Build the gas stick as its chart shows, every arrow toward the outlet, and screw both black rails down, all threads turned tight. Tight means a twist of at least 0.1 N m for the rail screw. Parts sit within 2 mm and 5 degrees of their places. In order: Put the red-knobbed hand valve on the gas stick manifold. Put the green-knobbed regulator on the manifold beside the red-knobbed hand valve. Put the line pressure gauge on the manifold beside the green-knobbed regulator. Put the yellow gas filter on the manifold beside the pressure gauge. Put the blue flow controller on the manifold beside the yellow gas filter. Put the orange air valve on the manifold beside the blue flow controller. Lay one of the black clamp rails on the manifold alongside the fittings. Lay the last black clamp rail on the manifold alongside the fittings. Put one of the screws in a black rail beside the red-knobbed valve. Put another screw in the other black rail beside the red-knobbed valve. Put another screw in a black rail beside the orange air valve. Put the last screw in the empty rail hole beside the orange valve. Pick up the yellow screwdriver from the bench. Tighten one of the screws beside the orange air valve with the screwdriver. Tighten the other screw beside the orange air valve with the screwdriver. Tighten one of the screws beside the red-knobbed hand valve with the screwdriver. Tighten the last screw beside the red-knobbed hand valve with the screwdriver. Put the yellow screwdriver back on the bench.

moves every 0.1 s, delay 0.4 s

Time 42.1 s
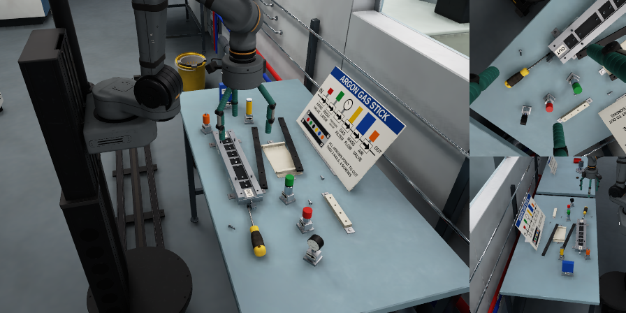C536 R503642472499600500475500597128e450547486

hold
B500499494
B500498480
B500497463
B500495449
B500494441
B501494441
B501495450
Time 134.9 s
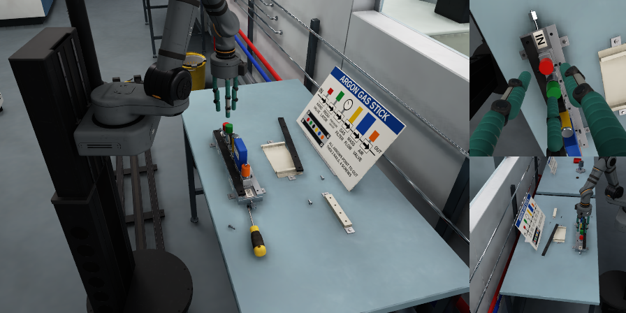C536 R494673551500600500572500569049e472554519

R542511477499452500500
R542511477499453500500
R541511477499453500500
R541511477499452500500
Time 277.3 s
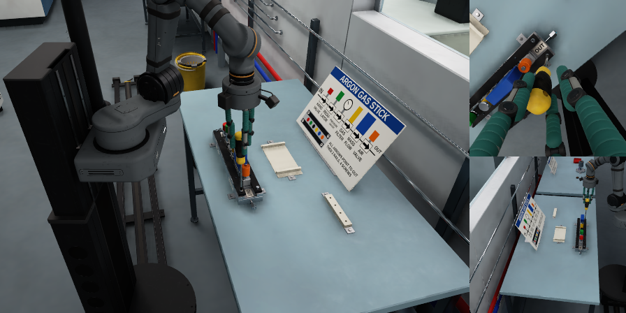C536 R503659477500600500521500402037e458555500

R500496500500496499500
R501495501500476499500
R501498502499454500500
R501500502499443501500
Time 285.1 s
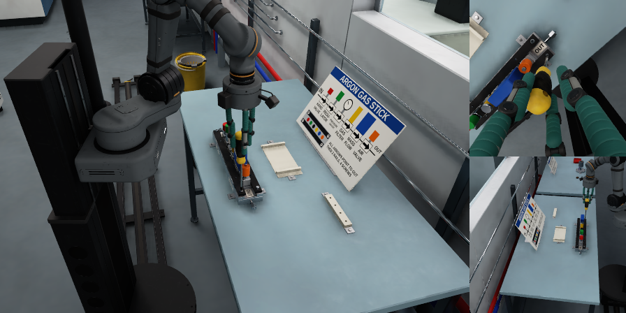C536 R503659477501600500522500403037e457555501

R499500501500442500500
R498500502499441500500
R499500501499441500500
R499500500500442501500
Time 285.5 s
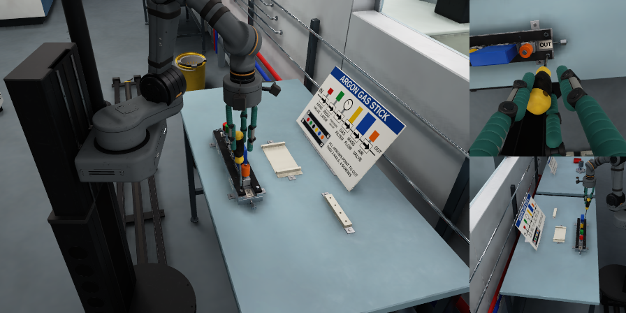C536 R504658478500600500585500447037e457555500

R498500500500442501500
R498500500500441500500
R498500500500441500500
R498500500500442500500
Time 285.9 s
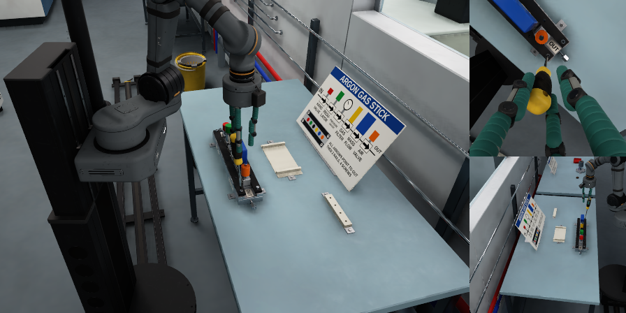C536 R503658478500600500594500533037e457555501

R499500499499442500500
R499500499499441500500
R499500499500441501500
R500500498500441501500
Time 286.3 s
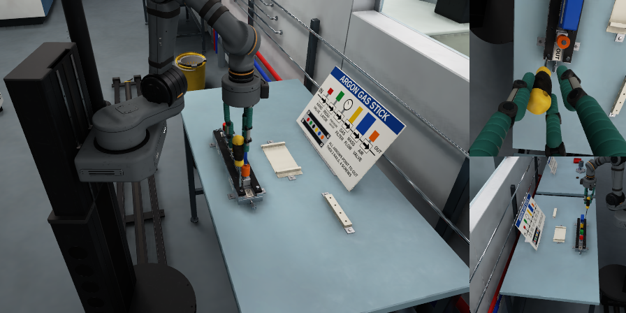C536 R502658478500600500533500594037e456554500

R500500498499441500500
R500499498499442500500
R500499498500442500500e500500497
R501500498500442500500
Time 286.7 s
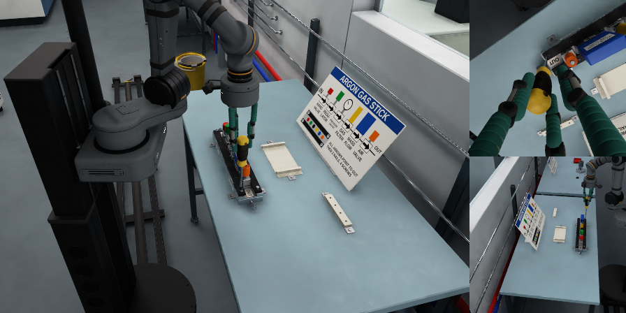C536 R502658478500600499447500585037e455554499

R501500499499446500500
R501500499499466500500
R500500500500488500500
hold
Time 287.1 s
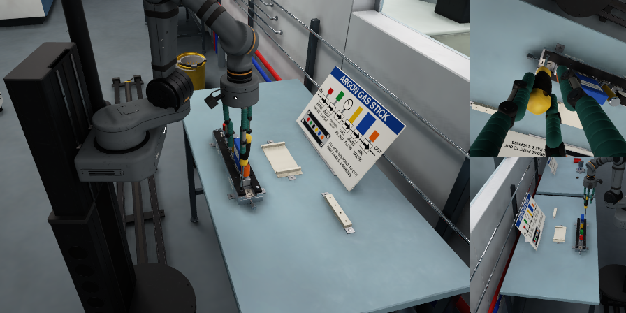C536 R502658477500600500401500512037e454554497

hold
hold
hold
hold
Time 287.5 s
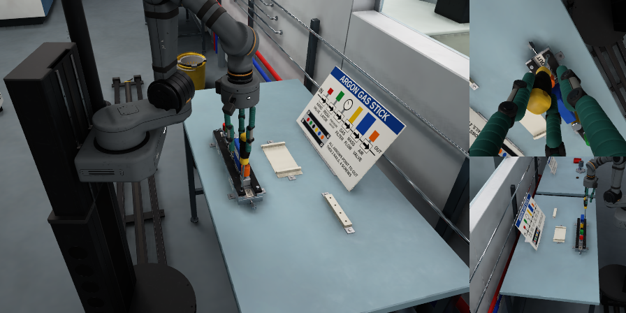C536 R502658477501600499408500460037e454554496

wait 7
R500502501
R500505501
R500505501
R500503500500504500500
R499504500500524500500
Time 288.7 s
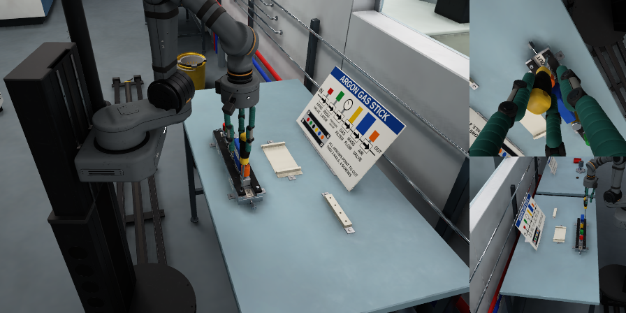C536 R502658477501600499408500461037e454554496

R499504501500547500500
R499504501500557501500
R500504501501559501500
R499504500501559501500
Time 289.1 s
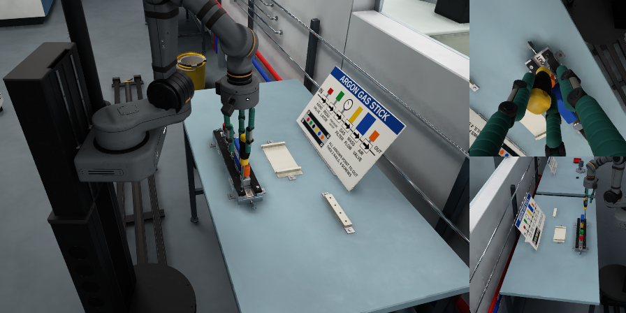C536 R502659477501600500405501468037e455554496

R499504501501559500500
R499504501500559501500
R500503502500559501500
R500503501501560501500
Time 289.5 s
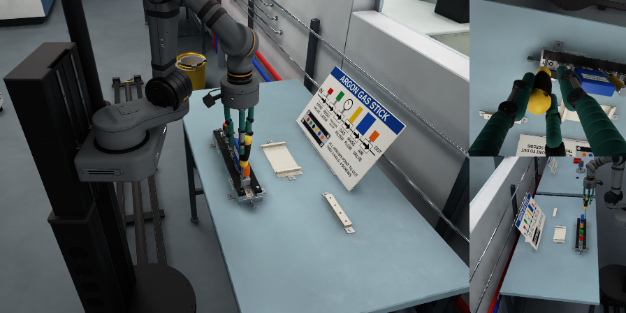C536 R502659478500600499413501550037e455554498

R500503501501560501500
R500503501501559501500
R500503501501559501500
R500503501501559501500
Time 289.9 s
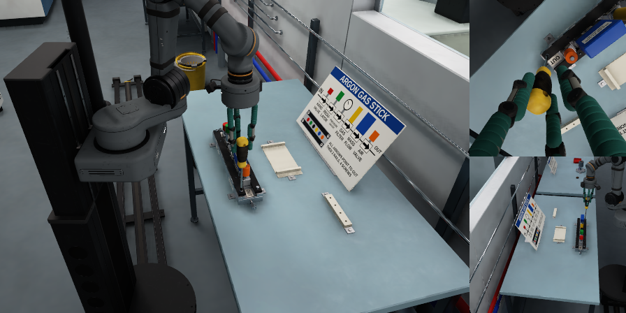C536 R502659479500600499484501599037e456554499

R500503500502559500500
R500503500502560500500
R501503500501560501500
R501503500501559501500
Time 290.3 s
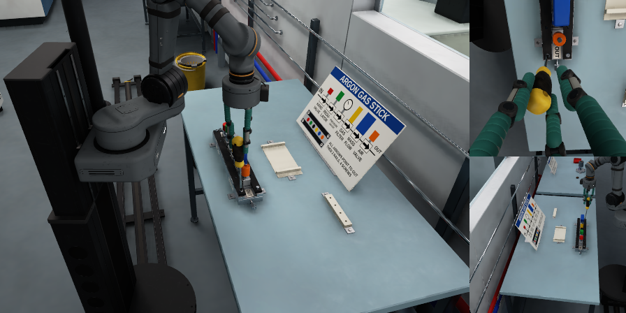C536 R503659479500600499567501574037e457554500

R500503499502559500500
R499503499501559499500
R500503499501560500500
R500503499501560500500
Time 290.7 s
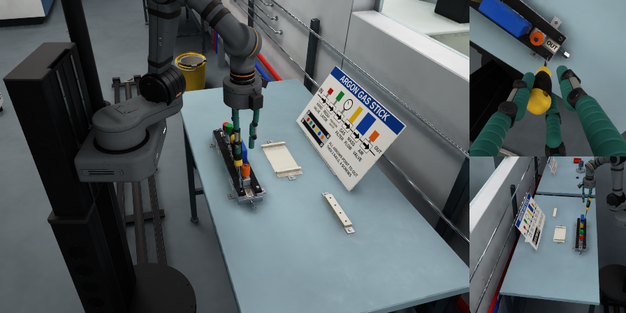C536 R503659478500600500600500494037e458555500

R500503499501555500500
R499503500501534500500
R500503500500512500500
hold
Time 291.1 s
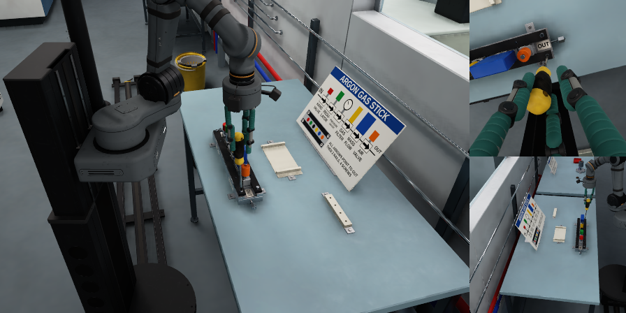C536 R503659477500600500558500418037e458555500

hold
hold
R500499500
R500496500500497500500
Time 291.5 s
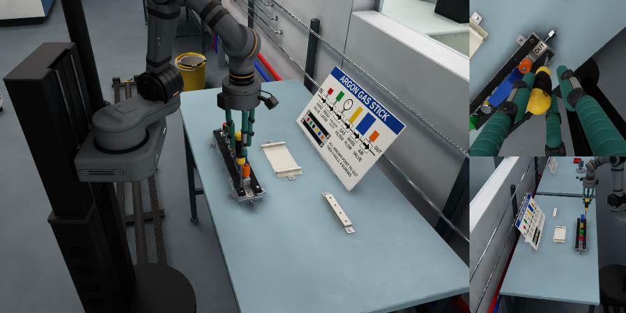C536 R503659477500600500520500402037e458555501

R500496501500476500500
R500498501500453500500
R500500501500443500500
R500500501500442500500
R500500502500442500500e500501502
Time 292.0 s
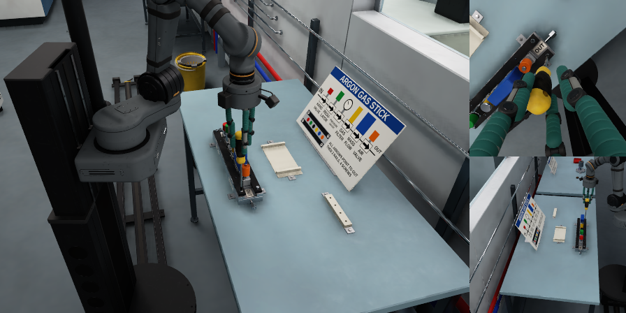C536 R503658477500600500527500404037e457555501

R499500502500441500500
R499500502499441500500
R500500500499441500500
R499500500500442501500
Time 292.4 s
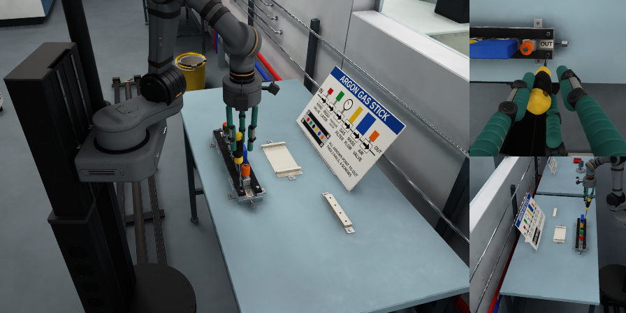C536 R503658478500600500590500457037e457555500

R498500500500442501500
R498500500500441500500
R499500500500441500500
R499500500500442501500
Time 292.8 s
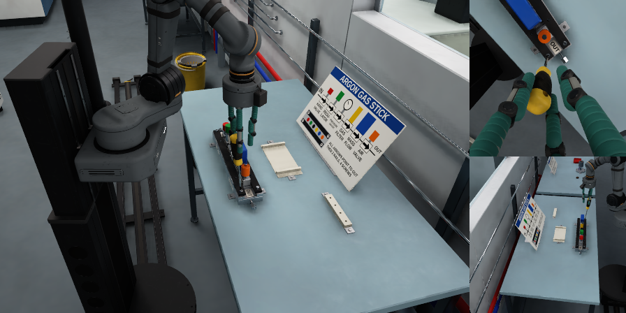C536 R503658478500600500590500544037e457555501

R499500499500442500500
R499500498500441500500
R499499498499441500500
R499500499499442501500e499500500
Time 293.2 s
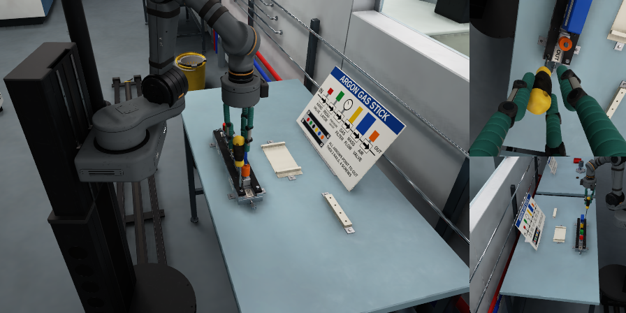C536 R502658478500600500522500597037e456554500

R500500499499442500500
R500500499500441500500
R501500498500441500500
R501500498500442500500
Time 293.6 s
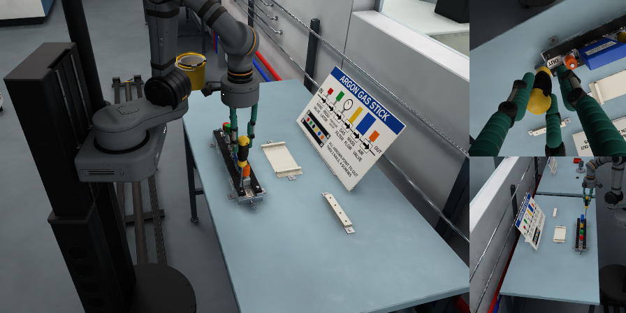C536 R502658478500600499438500578037e455554499

R501499499499446500500
R500500500499466500500
R500500500500488500500
hold
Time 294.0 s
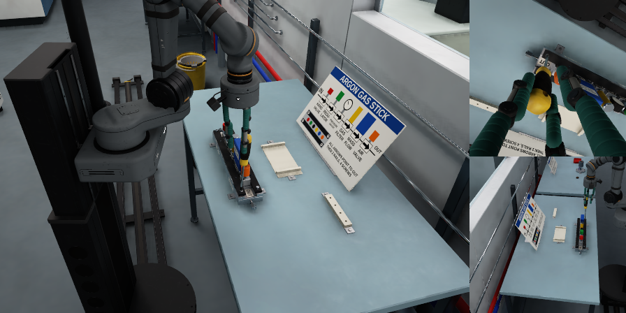C536 R502658477500600500400500501037e455554497

hold
hold
hold
hold
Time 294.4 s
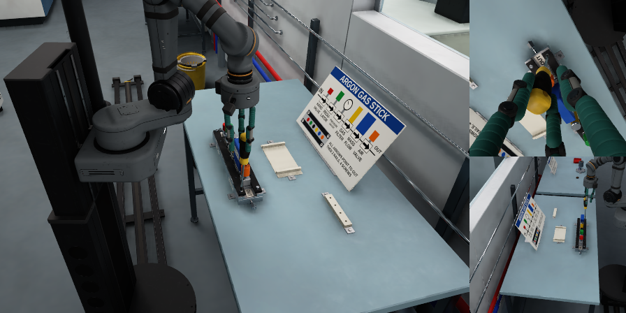C536 R502658477501600500408500460037e454554495

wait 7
R500502500
R500504500
R500505500
R500504500500502500500
R500504500500513500500
R500504501500525500500
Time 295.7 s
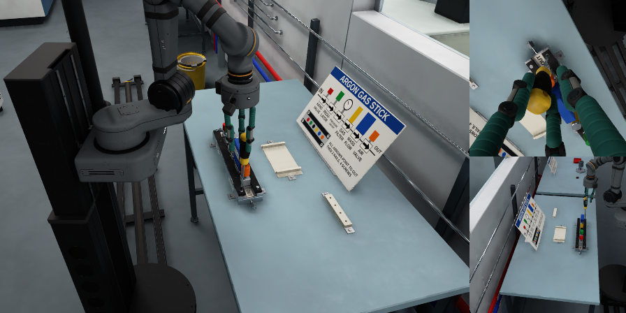C536 R502659477501600500408500461037e454554495

R500504501500530500500
R500504501500530500500
R500504500500531501500
R500504500500531501500
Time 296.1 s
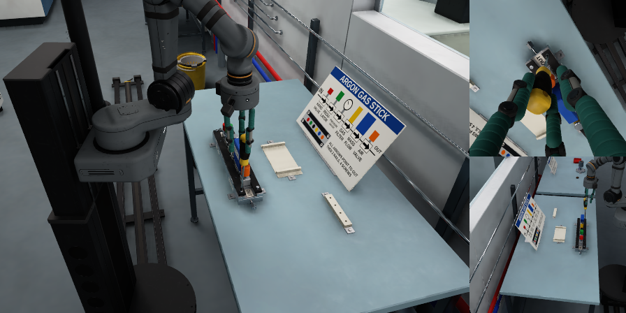C536 R502659477501600500405501468037e455554495

R499504501500531500500
R499504501500530500500
R499503501500522501500
R500503500500514501500
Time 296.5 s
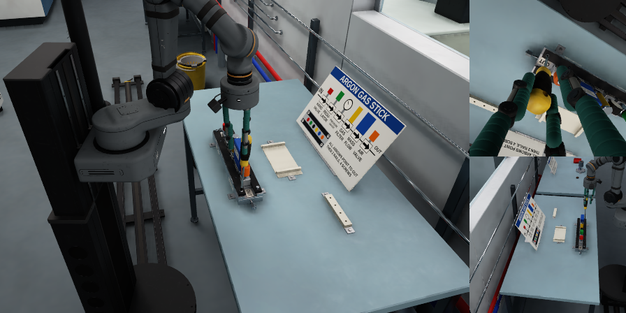C536 R502659478501600500401501514037e455554497

R499503500500511501500
R499503500500511501500
R499503500500511501500
R499503500500512501500
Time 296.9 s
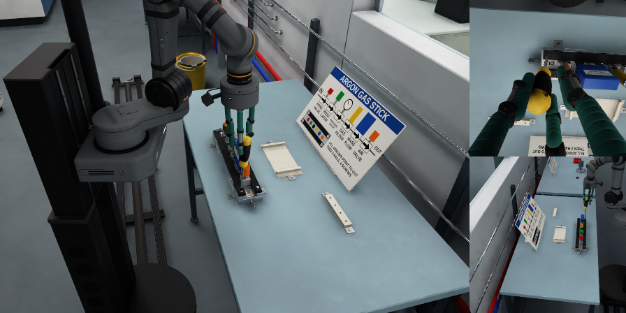C536 R502659478501600499415501552037e455554498

R499503501500519501500
R499503501500526501500
R500503501500530501500
R500503501500531501500
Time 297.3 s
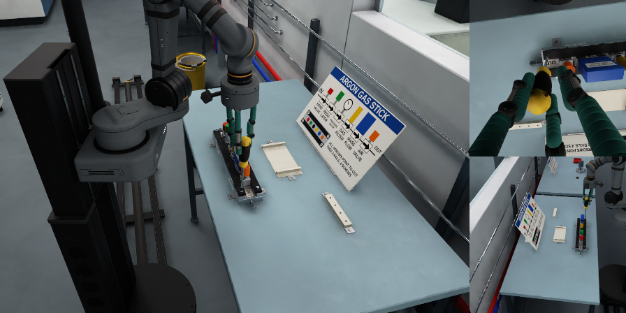C536 R502659478501600500425501566037e455554498

R499503501501531501500
R499503501501531501500
R500503501501531501500
R500503501501531501500
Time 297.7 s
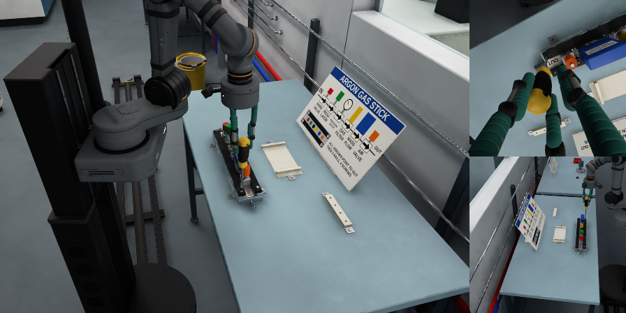C536 R502659478500600499452501588037e456554499

R500503501501531501500
R499503502501531501500
R499503502501531501500
R500503501501531501500
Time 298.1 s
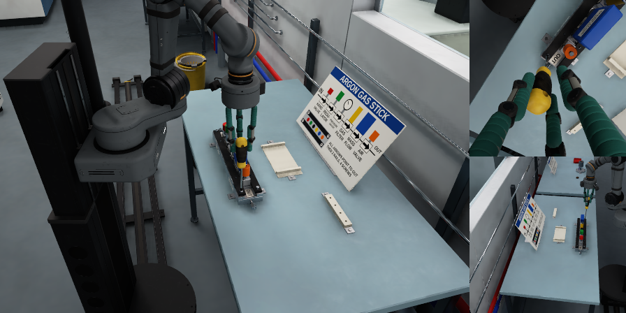C536 R502659478500600499497501600037e456554499

R500503501501531501500
R500503501501531501500
R500503501501531500500
R500503501501530500500
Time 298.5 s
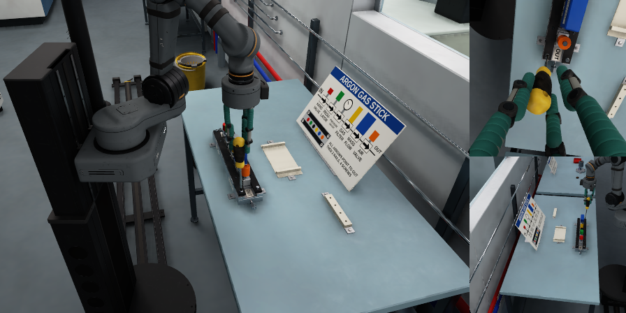C536 R503659478500600499543500590037e456554500

R500500500500499500500
hold
hold
hold
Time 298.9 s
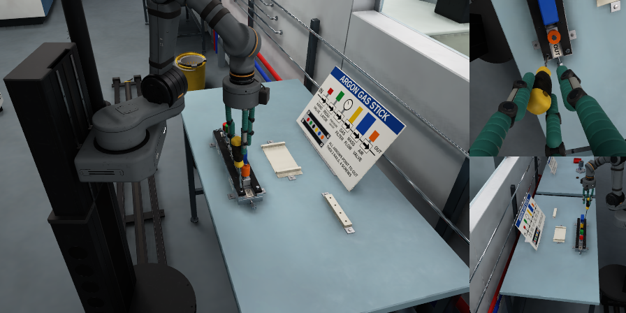C536 R503659478500600499578500562037e457554500

hold
hold
hold
hold
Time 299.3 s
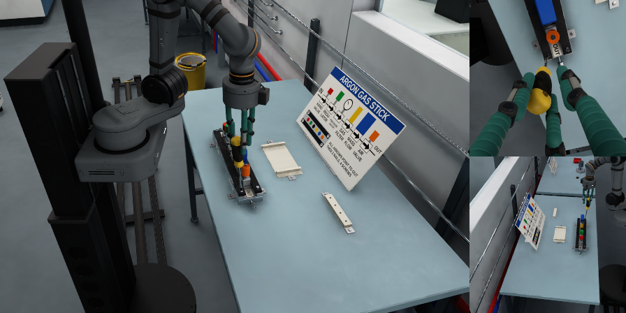C536 R503659478500600500578500563037e457554500

R501493500500494500500
R502487501500486500500
R504490501500475500500
R505496501500465500500
R506498501500459501500
R506499502499457501500
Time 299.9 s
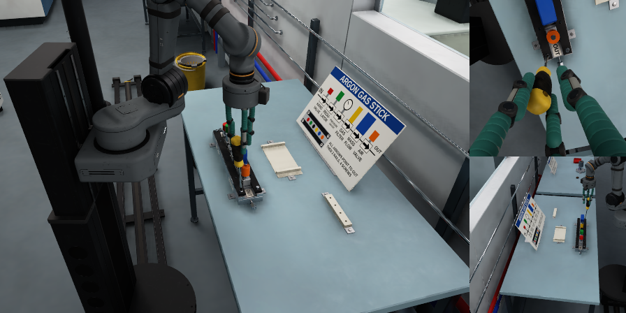C536 R503658478500600500575500566037e456554500

R506499502500457500500
R506499501500457500500
R507499501500456500500
R507499501500456500500
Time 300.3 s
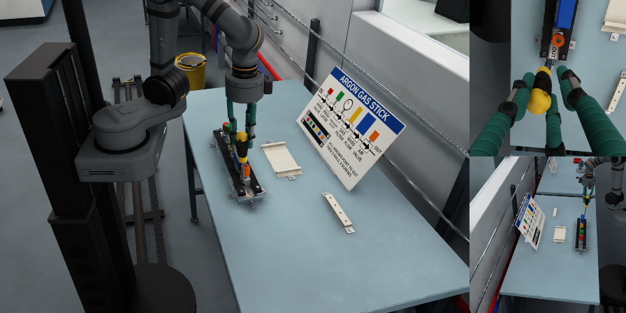C536 R505655479500600500535500594037e456554499

R507499501500456500500
R506499501500456500500
R507499501500456500500e505500497
R507499501500457500500e505500497
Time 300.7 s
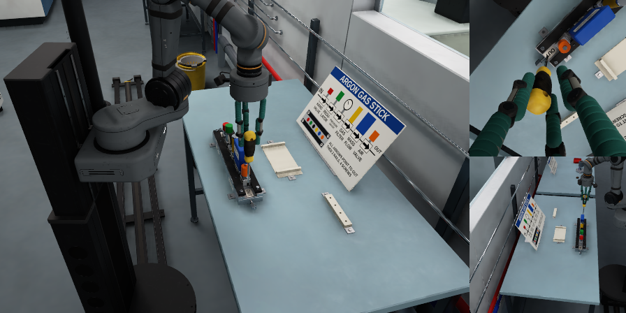C536 R508655479500600499470501595037e458554497

R507499501500457500500e505500495
R508499500500458500500
R507499500500463500500
R506501501500469499500
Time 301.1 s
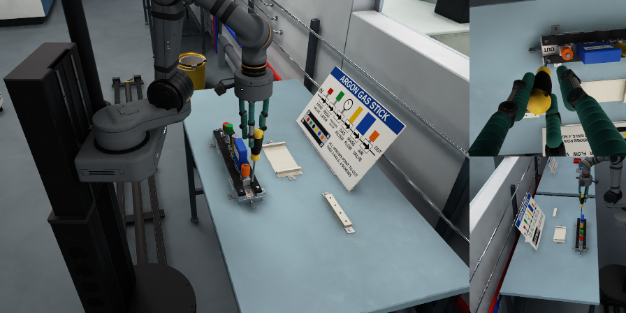C536 R511655480500600500417500555037e460554495

R504504501500478499500
R502505500500487500500
R501504500500494500500
hold
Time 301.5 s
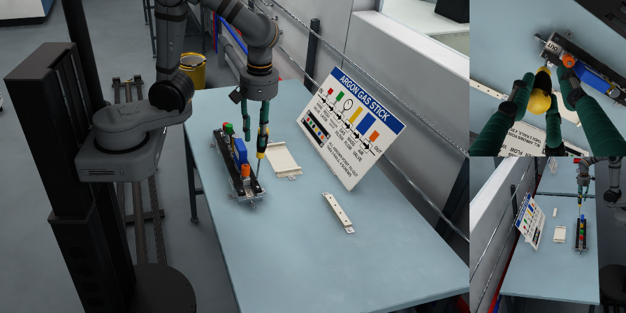C536 R514654480500600500400500497037e463554492

hold
hold
hold
hold
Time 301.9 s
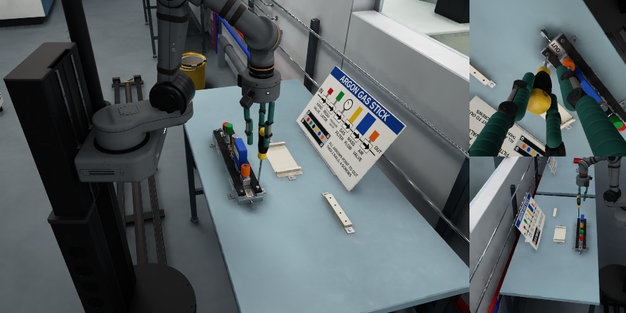C536 R516656480500600500404500474037e464554491

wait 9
R499501500
R498503500
R498505500
R500504500
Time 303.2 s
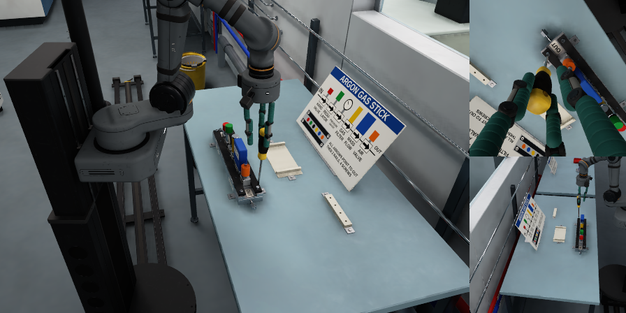C536 R516656480500600500404500474037e464554491

R500503500
R500504500
R500504500
R500500500
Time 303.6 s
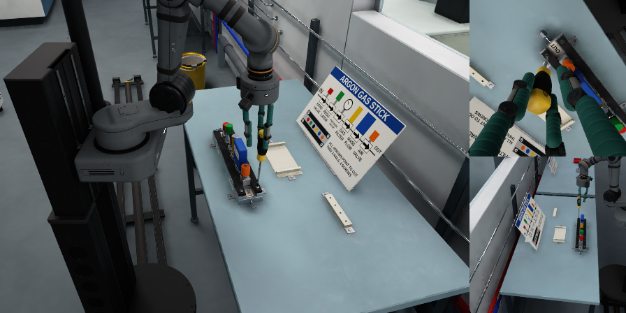C536 R515658480500600500404500474037e464554491

hold
hold
hold
hold
